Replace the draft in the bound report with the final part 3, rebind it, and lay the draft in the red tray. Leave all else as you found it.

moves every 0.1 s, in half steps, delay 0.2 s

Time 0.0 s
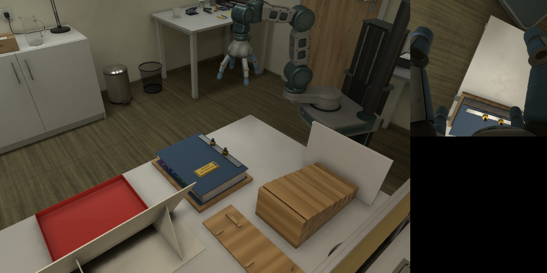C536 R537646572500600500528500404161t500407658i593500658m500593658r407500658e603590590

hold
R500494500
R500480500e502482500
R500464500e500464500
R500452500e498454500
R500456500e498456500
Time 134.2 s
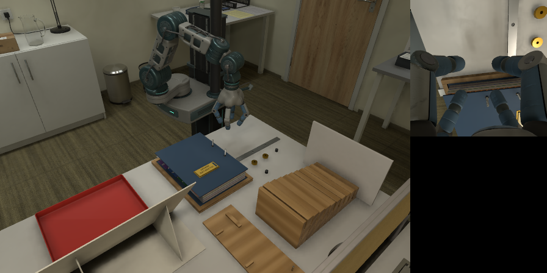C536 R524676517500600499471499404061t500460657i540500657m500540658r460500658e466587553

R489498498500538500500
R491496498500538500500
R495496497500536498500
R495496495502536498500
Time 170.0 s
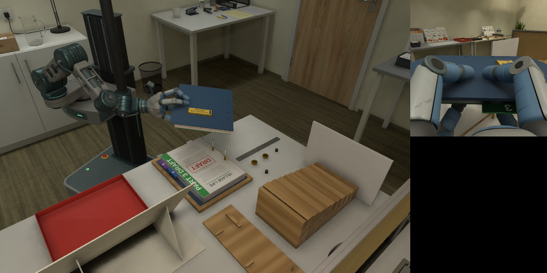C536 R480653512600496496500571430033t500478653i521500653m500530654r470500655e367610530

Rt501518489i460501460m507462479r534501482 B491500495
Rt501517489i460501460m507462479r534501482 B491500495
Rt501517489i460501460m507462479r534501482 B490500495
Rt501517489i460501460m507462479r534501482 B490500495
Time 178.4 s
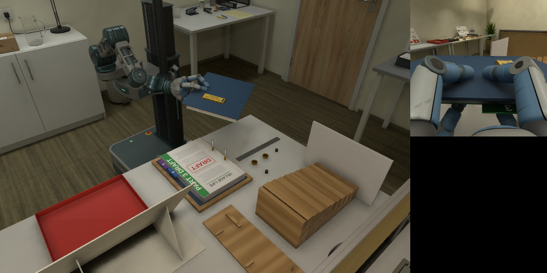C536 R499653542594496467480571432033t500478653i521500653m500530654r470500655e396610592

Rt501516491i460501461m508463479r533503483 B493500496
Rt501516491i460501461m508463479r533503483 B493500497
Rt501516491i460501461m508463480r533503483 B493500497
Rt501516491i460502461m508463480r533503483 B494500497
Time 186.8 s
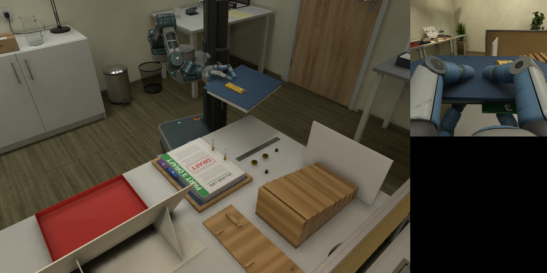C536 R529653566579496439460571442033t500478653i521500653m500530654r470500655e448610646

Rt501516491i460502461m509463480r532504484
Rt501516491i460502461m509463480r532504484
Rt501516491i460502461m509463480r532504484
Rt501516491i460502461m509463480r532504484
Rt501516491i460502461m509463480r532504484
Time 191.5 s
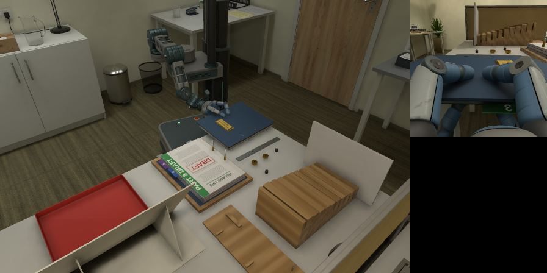C536 R523705570565493424449570450033t500478653i521500653m500530655r470500655e456650642

R500508502504500501500t502515492i461502462m509463480r532505484
R500502502504500501500t502514492i461502462m509463479r532505483
R500502502t501513493i463502466m507461478r531503484
R500502502503500504500t501506497i479502486m503481492r516503494
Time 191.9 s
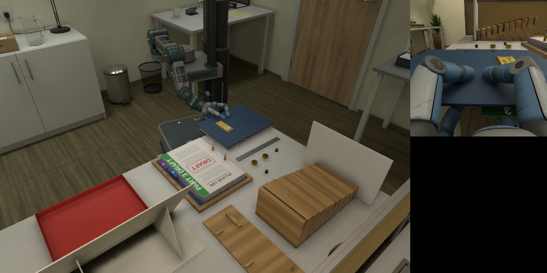C536 R523708570565497424447571453032t500479652i520500652m500530655r469500655e457649641

Rt500499500i500500501m500501500r500500499
Rt500497501i502500501m500502500r498500500
Rt500496501i504500501m500504500r496500500
R500500500t500486502i515500502m500511500r490500500
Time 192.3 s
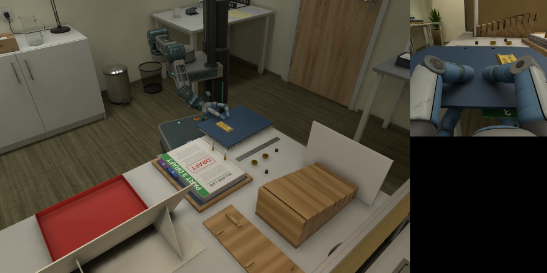C536 R523709570565500424446570454035t500478652i521500652m500532655r468500656e458647640

Rt500480503i521500503m500514501r487500501
Rt500484503i519500503m500515501r487500501
Rt500492503i510500503m500504502r496500502
Rt500498502m500498501r501500501
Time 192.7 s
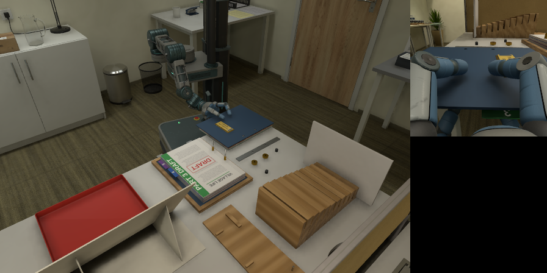C536 R524708570565499424446570454062t500462655i536500655m500543656r458500656e458647640

Ri501500501
Rt500499500
hold
hold
hold
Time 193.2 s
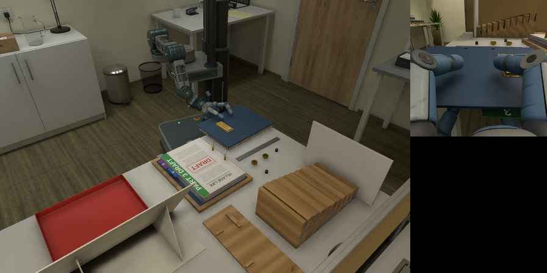C536 R524709570565500424446570454068t500457657i543500657m500543657r457500657e458647640

hold
hold
R498500500
R498502498
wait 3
R498500502
R498502502
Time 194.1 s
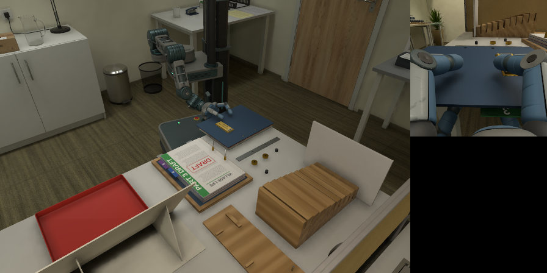C536 R523709570565500424446570454068t500457657i543500657m500543657r457500657e457648640

R495504507
R491504514
R480504524
R474504534
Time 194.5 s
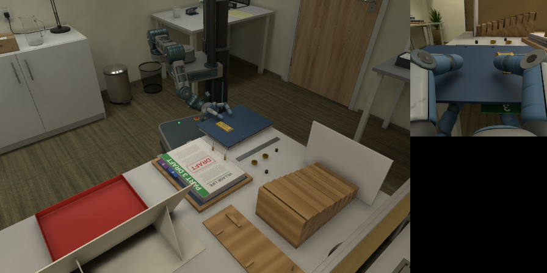C536 R523710571565500424446570454068t500457657i543500657m500543657r457500657e457648641

R465500541502500500500
R462490548
R464472544505500503500
R468454535507500507500t500494500i507500500m500506500r494500500
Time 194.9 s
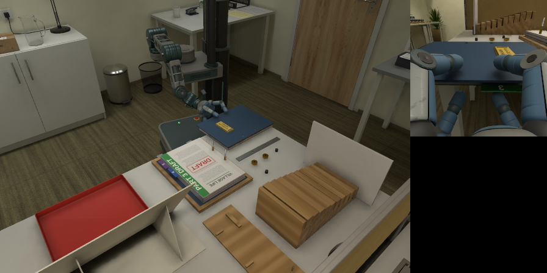C536 R516710578564501423446571455068t500457657i543500657m500543657r457500657e452649645

R473432517510498510500t500492500i509500500m500508500r492500500
R474416501512498512500
R470408481514498511500e474368525
R467408468517498513500
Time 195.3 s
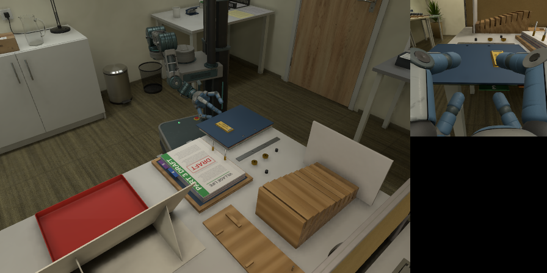C536 R510699584564508424442570459079t500451657i549500657m500548657r452500657e447636651

R455412458517500515500
R450418455520500517500
R442422454522502518500
R434428456522502518500
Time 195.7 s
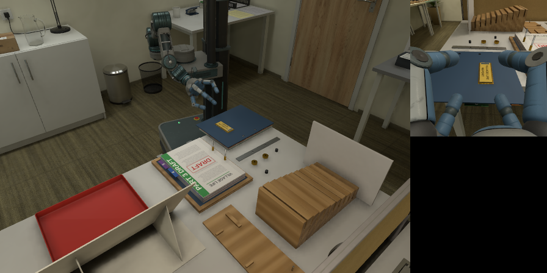C536 R502682577563523426436569466083t500449657i551500657m500551657r449500657e441610656

R426438455522500518500
R421448458522498520500
R413458462524500520500
R410468467524500520500
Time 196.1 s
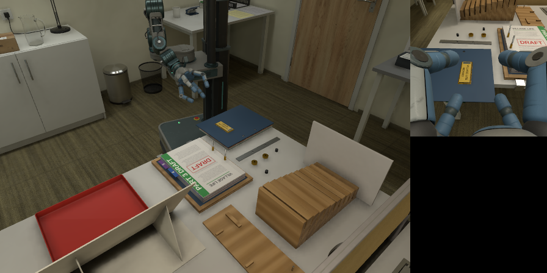C536 R488668568559542431427564477083t500449657i552500657m500551657r449500657e432597664

R405482472522500520500
R402494476522500520500
R399506481522500518500
R401516485522500518500
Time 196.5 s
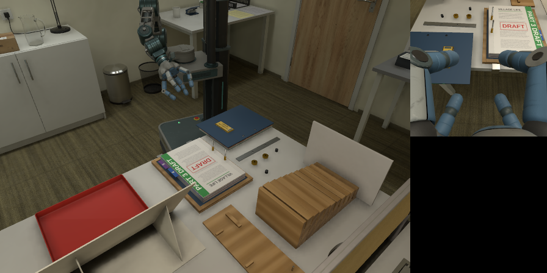C536 R468663561551561439418556487083t500449657i552500657m500551657r449500657e426594664

R402528488520500517500
R409536493517500515500
R420540497515500513500
R436538498512500510500e475528478
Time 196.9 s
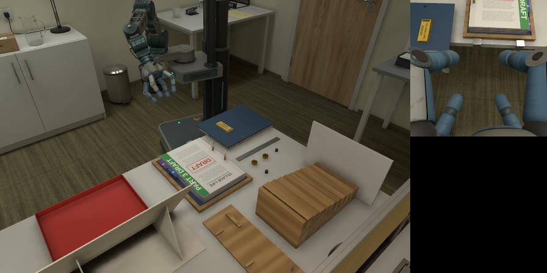C536 R447667559543575450412547494083t500449657i552500657m500551657r449500657e420597658

R455530499509500506500
R471522499505500505500
R490510500
R498502500
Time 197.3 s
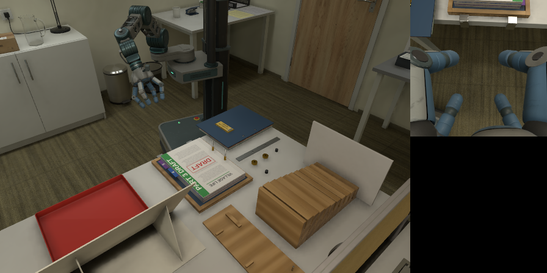C536 R435675558538581456409542497083t500449657i552500657m500551657r449500657e415602654

hold
hold
hold
B501500501
B505500502
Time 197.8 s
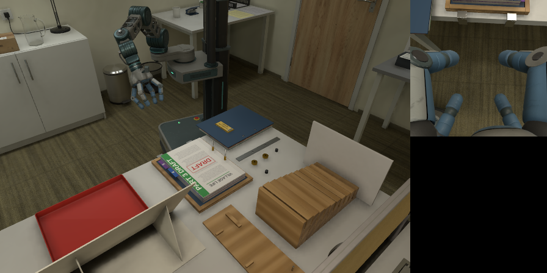C536 R434675558538582456409541497083t500449657i552500657m500551657r449500657e414602653

B511500504
B517500506
B523500508
B528500510
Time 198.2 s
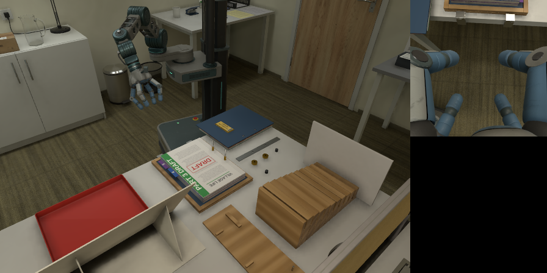C536 R432675557538582457409541497083t500449657i552500657m500551657r449500657e413602652

B533500512
B539500514
B544501516
B548501517
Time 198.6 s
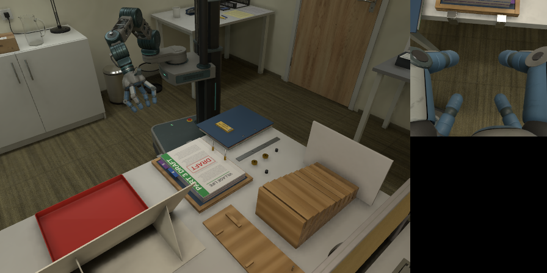C536 R426675550539582458409541494083t500449657i552500657m500551657r449500657e404602646

B552501518
B556501519
B560501521
R502500500 B564501522
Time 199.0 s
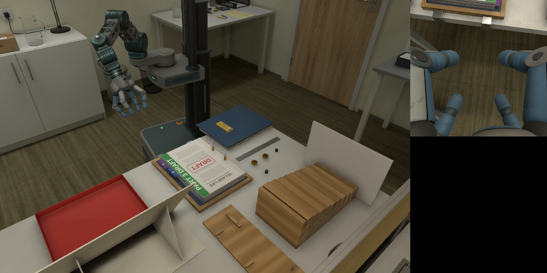C536 R416675539541582460409541489083t500449657i552500657m500551657r449500657e390602633

B566501523
B568502525
B571502525
B573502525
